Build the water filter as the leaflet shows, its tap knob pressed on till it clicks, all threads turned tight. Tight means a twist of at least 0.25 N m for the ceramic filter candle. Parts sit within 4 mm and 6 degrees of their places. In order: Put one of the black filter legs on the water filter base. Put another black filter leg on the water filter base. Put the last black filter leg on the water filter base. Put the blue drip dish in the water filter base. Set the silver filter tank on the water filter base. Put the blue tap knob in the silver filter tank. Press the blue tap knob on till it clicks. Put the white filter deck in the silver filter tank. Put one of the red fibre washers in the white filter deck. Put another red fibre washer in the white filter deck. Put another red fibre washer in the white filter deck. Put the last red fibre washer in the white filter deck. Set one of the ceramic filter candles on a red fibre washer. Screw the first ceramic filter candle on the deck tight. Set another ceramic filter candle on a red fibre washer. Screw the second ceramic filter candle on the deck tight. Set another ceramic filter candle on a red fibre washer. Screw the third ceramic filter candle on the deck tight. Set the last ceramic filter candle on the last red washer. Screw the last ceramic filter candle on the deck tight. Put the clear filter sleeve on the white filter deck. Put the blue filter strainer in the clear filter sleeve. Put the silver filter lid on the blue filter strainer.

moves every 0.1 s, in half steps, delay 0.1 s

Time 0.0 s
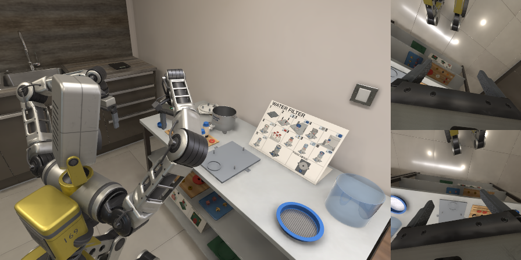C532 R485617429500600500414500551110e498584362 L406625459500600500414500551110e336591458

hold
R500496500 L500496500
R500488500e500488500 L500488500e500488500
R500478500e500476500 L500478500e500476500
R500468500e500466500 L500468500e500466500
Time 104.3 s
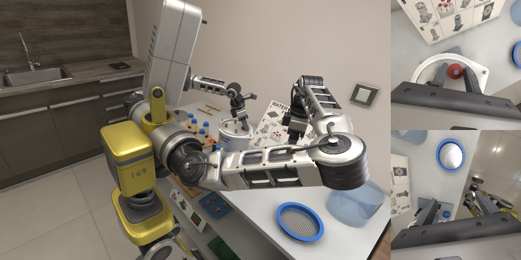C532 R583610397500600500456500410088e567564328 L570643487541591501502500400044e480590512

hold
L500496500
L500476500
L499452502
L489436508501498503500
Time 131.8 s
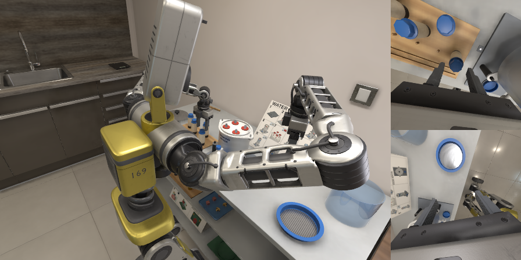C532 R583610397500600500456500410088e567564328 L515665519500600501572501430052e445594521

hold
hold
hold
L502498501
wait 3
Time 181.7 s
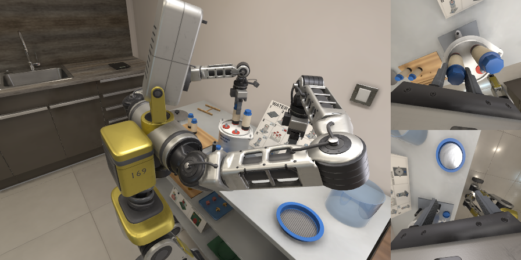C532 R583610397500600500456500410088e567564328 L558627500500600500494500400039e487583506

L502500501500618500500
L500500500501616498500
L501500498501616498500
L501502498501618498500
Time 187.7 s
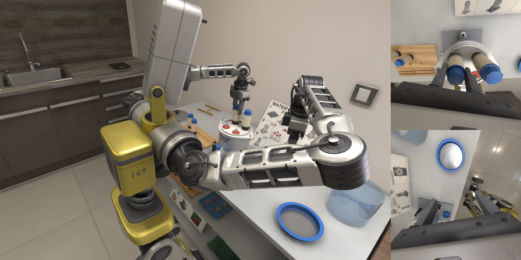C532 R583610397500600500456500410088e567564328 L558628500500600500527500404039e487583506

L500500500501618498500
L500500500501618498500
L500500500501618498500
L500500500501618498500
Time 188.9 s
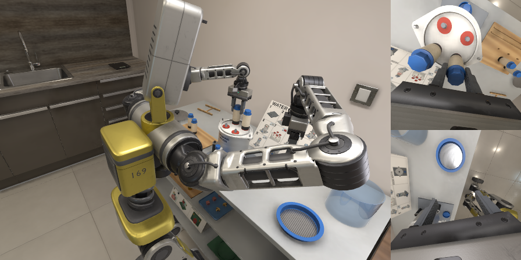C532 R583610397500600500456500410088e567564328 L558628500501600500432500573040e487585507

L500502500500572500500
L498502499500530500500
hold
hold
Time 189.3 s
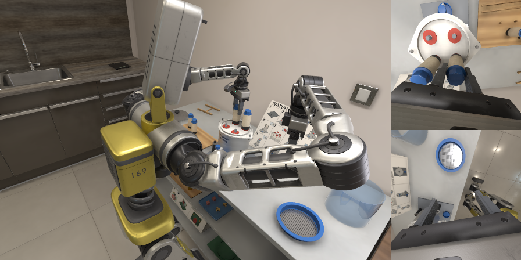C532 R583610397500600500456500410088e567564328 L558628500500600500469500595040e487586507

hold
hold
L500502500500502500511
hold
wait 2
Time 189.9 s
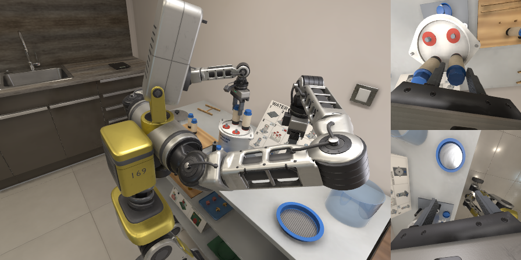C532 R583610397500600500456500410088e567564328 L558628500500600500469500595050e487586507

L500498500498474499500
L500498500498428499500
L499500502500398500500
L499500502500388500500
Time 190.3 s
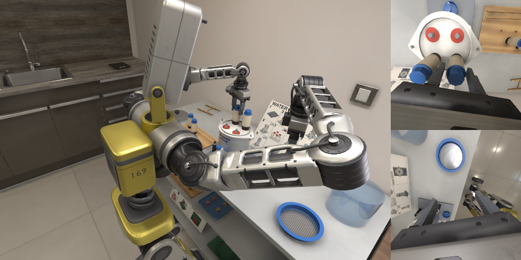C532 R583610397500600500456500410088e567564328 L558628500501600499447501584050e487586507

L500500500500386500500
L500500500500388500500
L500500500500414500500
L500500500500458500500
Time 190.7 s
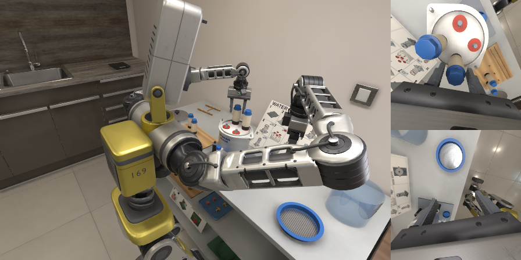C532 R583610397500600500456500410088e567564328 L558628500501600500401501515050e487586507

hold
hold
L500498500500502500460
L500500500500500500460
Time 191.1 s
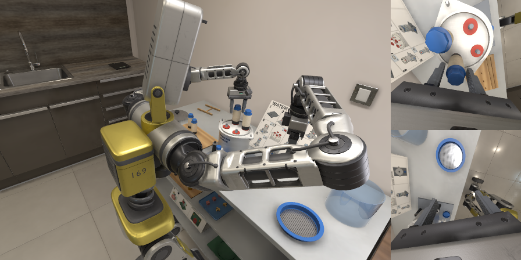C532 R583610397500600500456500410088e567564328 L558628500501600500400501496050e487585507

L500500500500500500460
L500500500500500500490
L500500500500508500490
L500500500500548500490
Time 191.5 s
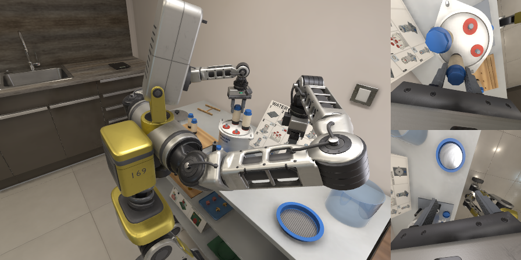C532 R583610397500600500456500410088e567564328 L558628500501600500400501496039e487585507

L500500500500592500500
L501502498500614500500
L499502497500620500500
L499502497500620500500
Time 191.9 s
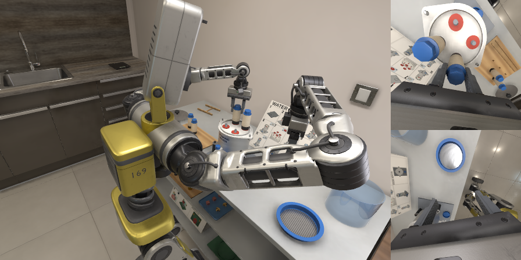C532 R583610397500600500456500410088e567564328 L558628500501600500413501549040e487586507

L500502500500612500500e496496500
L500500500500572500500
hold
hold
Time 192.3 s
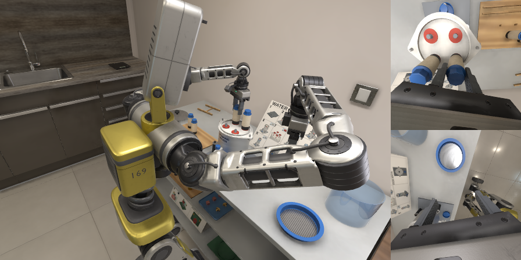C532 R583610397500600500456500410088e567564328 L558628500500600500467500594040e487586506

hold
L498500499500504500513
hold
hold
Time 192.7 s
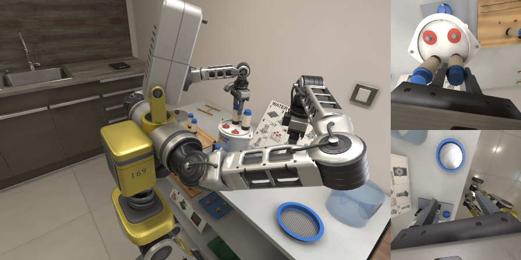C532 R583610397500600500456500410088e567564328 L558628500500600500470500595051e487586506

hold
L502488501
L502468501
L500442500
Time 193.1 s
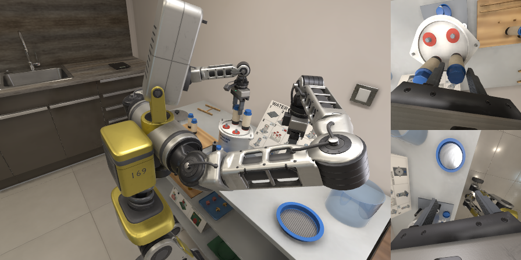C532 R583610397500600500456500410088e567564328 L558626500500600499471501596052e487585506

L497422501
L487428511500494500500
L467452530500482500500
L445486554500466500500e445488533
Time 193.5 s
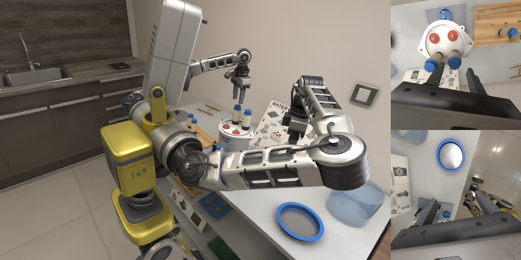C532 R583610397500600500456500410088e567564328 L556611502500600499467501595052e488578504

L429518570500452500500e422498546
L422536575500440500500
L421542577500430500500
L419542576500424500500
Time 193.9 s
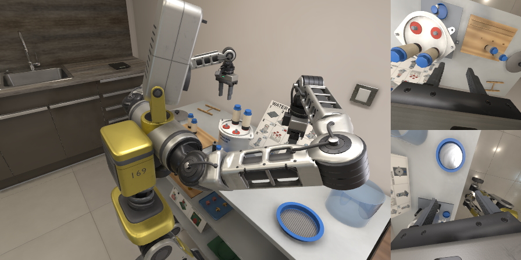C532 R583610397500600500456500410088e567564328 L540615517501600500433501574052e472578513

L419542576500422500500
L421544577499420502500
L422546575499420502500
L425552573500422500500
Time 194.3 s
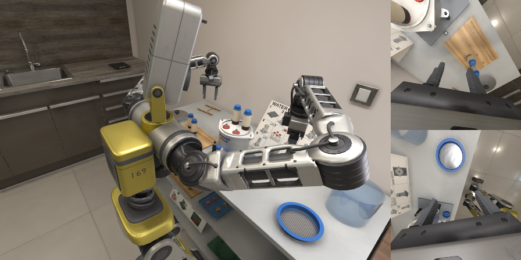C532 R583610397500600500456500410088e567564328 L522625534500600500403500522052e455584520

L431566567500426500500
L442582555500432500500
L455596544500438500500
L469604531500452500500
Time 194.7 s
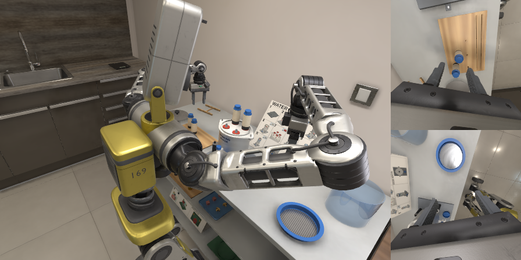C532 R583610397500600500456500410088e567564328 L508641548501600500405501468052e442591521

L480604519500474500500
L490590510502488501500
L496566503
L500538500500500500500
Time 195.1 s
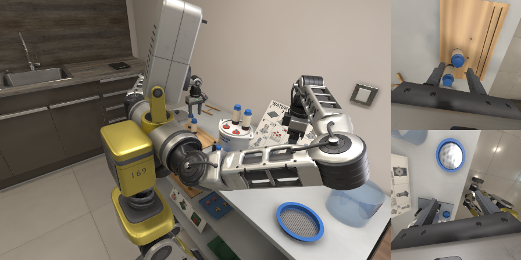C532 R583610397500600500456500410088e567564328 L504661552500600500413500450052e439598521

L500514500
hold
hold
hold
L500504496
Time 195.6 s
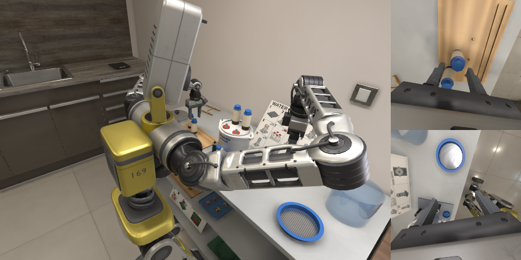C532 R583610397500600500456500410088e567564328 L504666552500600500413500450052e439600521

L499510493500498500500
L497512494
L497514496500498500500
L499528497
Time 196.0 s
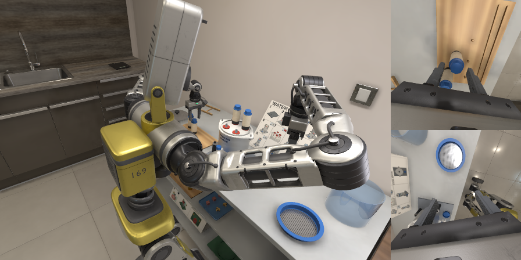C532 R583610397500600500456500410088e567564328 L504668550500600500414500450052e439600521

L500542500
L500540500
L500532500
L500518500
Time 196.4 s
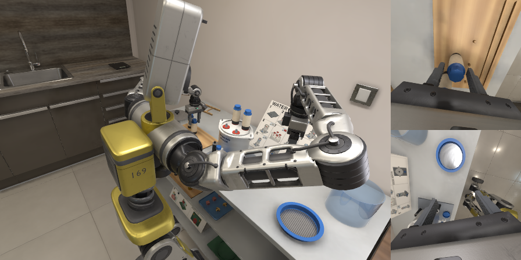C532 R583610397500600500456500410088e567564328 L504676550500600500414500449052e440603521

hold
hold
hold
L500500500500500500460
L500500500500500500460
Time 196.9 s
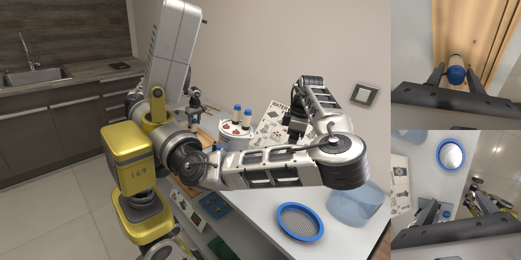C532 R583610397500600500456500410088e567564328 L504677550500600500414500449052e440604521

L500500500500500500460
L500500500500500500490
L500486500500500500490
L500462500500500500490e495480502
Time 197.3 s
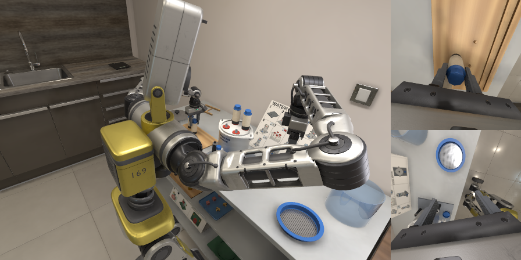C532 R583610397500600500456500410088e567564328 L504677550500600500414500449039e440604521

L505430496500496500500
L508404490500490500500
L513390480500472500500
L522386469499444502500
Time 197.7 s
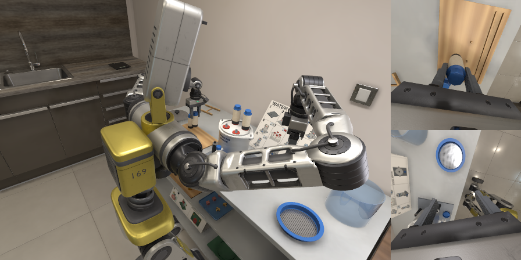C532 R583610397500600500456500410088e567565328 L505660549501600500417501444039e438598521

L531392456499424502500
L540402444500412500500
L547414437500404500500e531462497
L550426430500402500500
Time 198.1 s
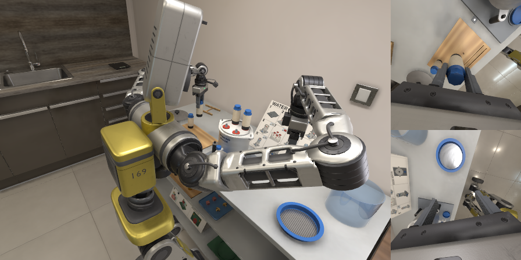C532 R583610397500600500456500410088e567565328 L512637538500600500464500407039e441592521

L553440424500402500500
L554450423500400500500
L554458423500400500500
L555462421500400500500
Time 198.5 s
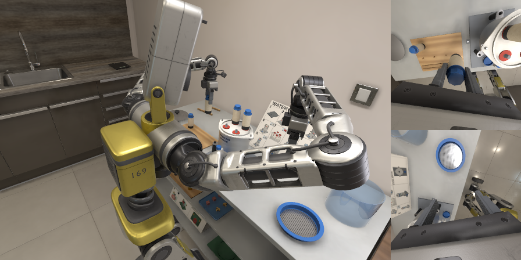C532 R583610397500600500456500410088e567564328 L524624521500600500537500407039e452584520

L556466419500400500500e559468480
L558468416500400500500e563462473
L560470412500402500500
L563472407500402500500
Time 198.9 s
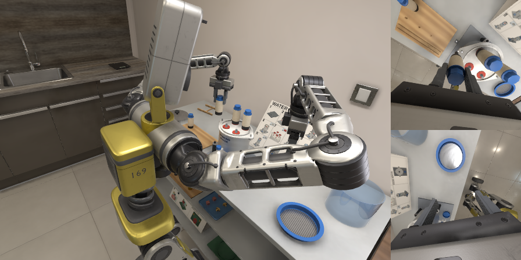C532 R583610397500600500456500410088e567564328 L537617503499600500591501458039e465577515

L565476403501406498500
L567484404501414498500
L557504417500434500500
L538532443500458500500
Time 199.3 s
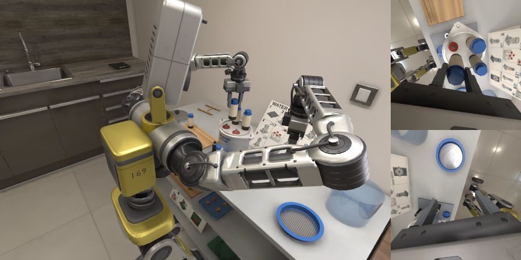C532 R583610397500600500456500410088e567564328 L551613482499600501597500524039e482570505

L518546471498478499500
L508538490
L501524498
hold
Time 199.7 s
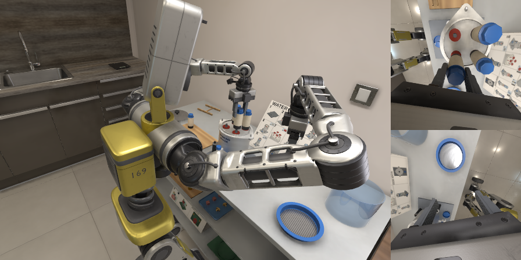C532 R583610398500600500456500410088e567564328 L555620476499600500593501538039e488573501

hold
hold
L499502502
L498504503501498498500
L498506503
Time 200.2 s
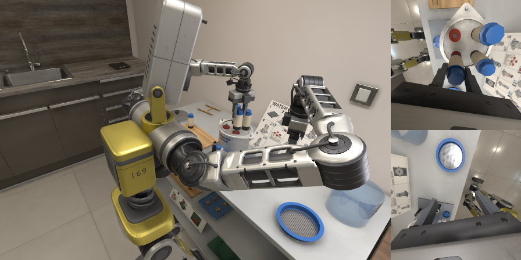C532 R583610397500600500456500410088e567564328 L555622476499600500593501537039e488573502

L499508502
L500512500
L500514500
L500514500
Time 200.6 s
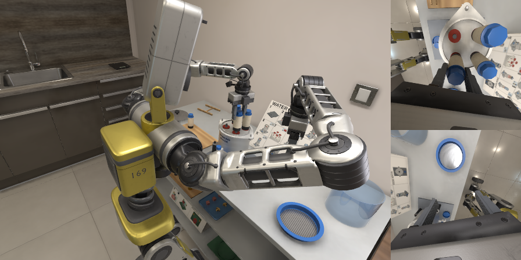C532 R583610397500600500456500410088e567564328 L555624476500600500592500538039e488574503

L500514500
L500508500
hold
hold
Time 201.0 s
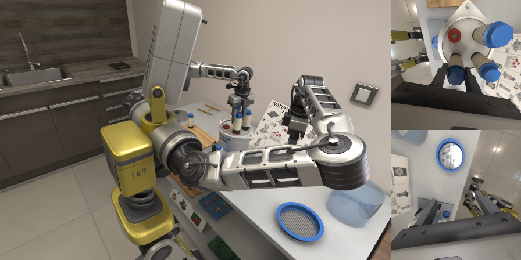C532 R583610397500600500456500410088e567564328 L555626476500600500592500538039e488575503

L500502500500550500500
L500502500500600500500
L500502500500614500500
L500502500502616501500
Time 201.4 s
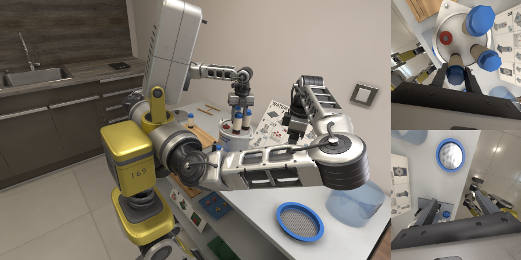C532 R583610397500600500456500410088e567564328 L555626476500600500600500491039e488577503

L500502500502618501500e502506501
L500502500502618501500
L500502500502618501500
L500502500502618501500
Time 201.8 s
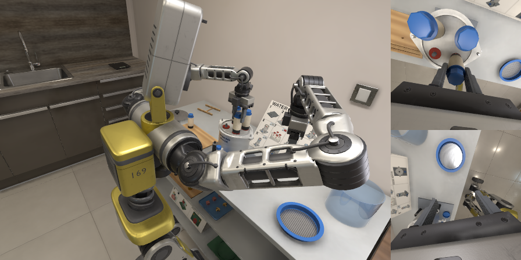C532 R583610397500600500456500410088e567564328 L555627476500600500555500417039e488579504

L500502500502618501500
L500502500502618501500
L500502500502618501500
L500502500502616501500
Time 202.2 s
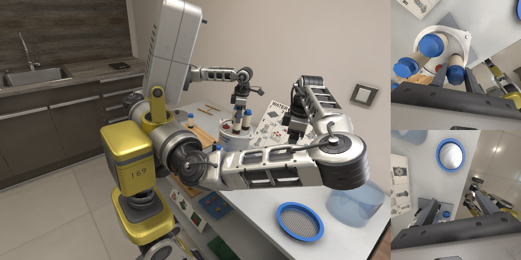C532 R583610397500600500456500410088e567564328 L555627476500600500469500405039e489582504

L500502500503616499500
L500502500503618499500
L500502500503618499500
L500502500501618498500
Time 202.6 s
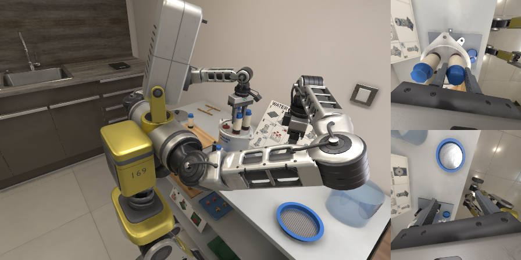C532 R583610397500600500456500410088e567564328 L555627476500600500406500465039e489584504

L500502500501618498500e499504502
L500502500501618498500
L500502500501618498500
L500502500501618498500
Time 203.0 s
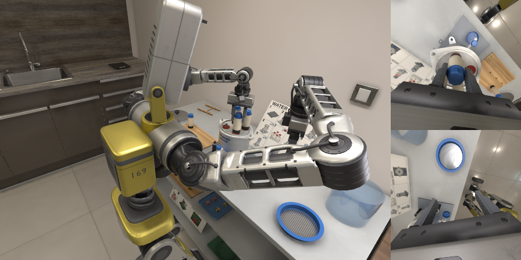C532 R583610397500600500456500410088e567564328 L555627476500600500414500551039e490585505

L500502500500618500500
L500502500500608500500
L500502500500568500500
hold
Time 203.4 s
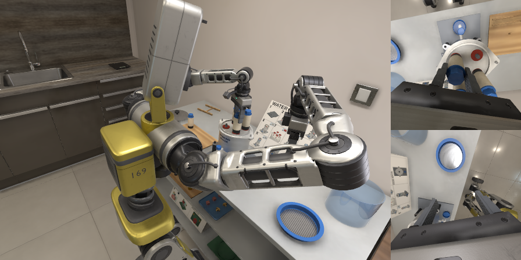C532 R583610397500600500456500410088e567564328 L555627476500600500479500598039e490587505

hold
hold
L500502500500500500511
hold
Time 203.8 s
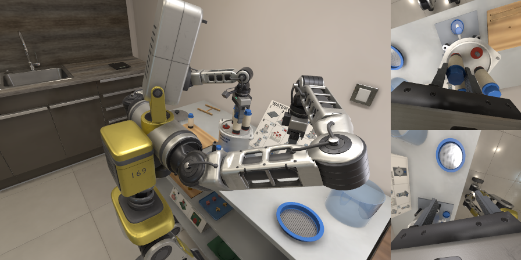C532 R583610397500600500456500410088e567564328 L555627476500600500483500599039e490587505

hold
L500500500
L500500500500474500500
L500500500500428500500
L500500500501398498500e495488502
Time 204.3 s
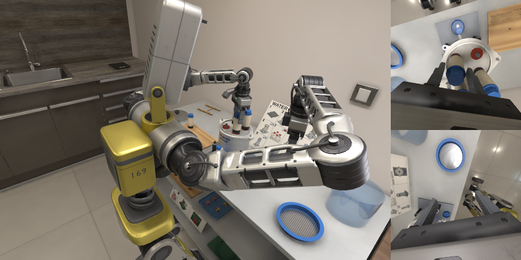C532 R583610397500600500456500410088e567564328 L555627476500600500476500597050e490587505

L500500500501388498500
L500498500500386500500
L502500501498388499500
L503500499498388499500
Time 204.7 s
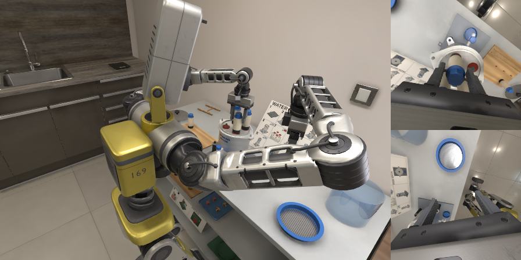C532 R583610397500600500456500410088e567564328 L555627476500600500412500548050e490585505

L500500500500388500500
L500500500500388500500
L500500500500386500500
L500500500500386500500
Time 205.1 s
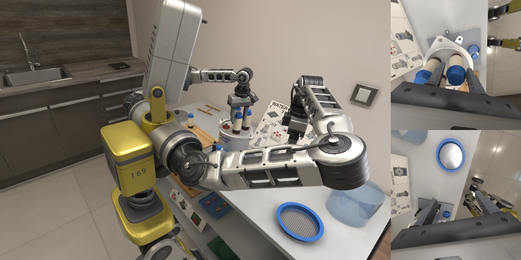C532 R583610397500600500456500410088e567564328 L555627476500600500406500465050e489584504

L500500500500388500500e497486498
L500500500501388498500
L500500500501388498500
L500500500500388500500
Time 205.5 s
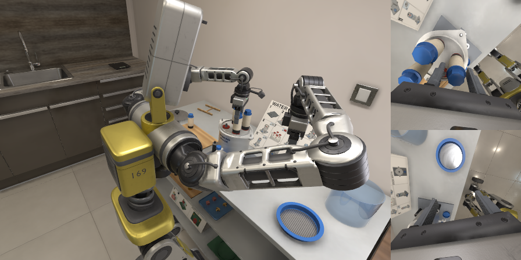C532 R583610397500600500456500410088e567564328 L555627476500600501466501406050e489582504

L499500502500388500500
L500500500500388500500
L500500500500386500500
L500500500500386500500
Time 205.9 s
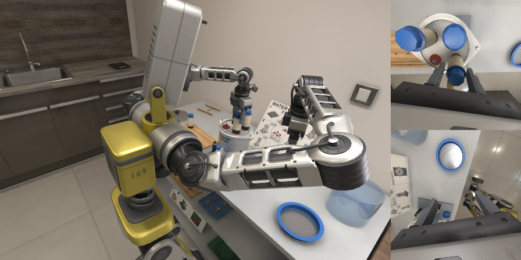C532 R583610397500600500456500410088e567564328 L555627476500600501549501413050e489580504

L500500500501388498500
L500500500501388498500
L500500500498388499500e497484498
L500500500498412499500
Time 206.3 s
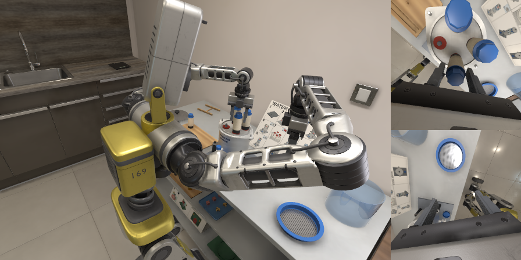C532 R583610397500600500456500410088e567564328 L555627476500600501598500481050e488578503

L499500502500458500500
hold
L500500500
hold
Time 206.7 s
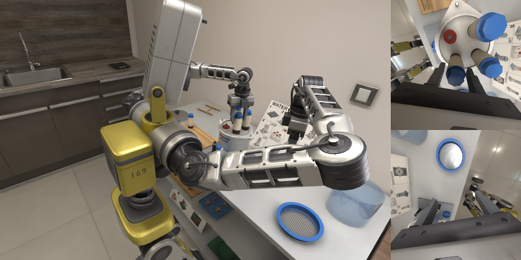C532 R583610397500600500456500410088e567564328 L555627476500600500598500520050e488576503

L500500500500500500460
L500500500500500500460
L500500500500500500460
L500500500500500500490
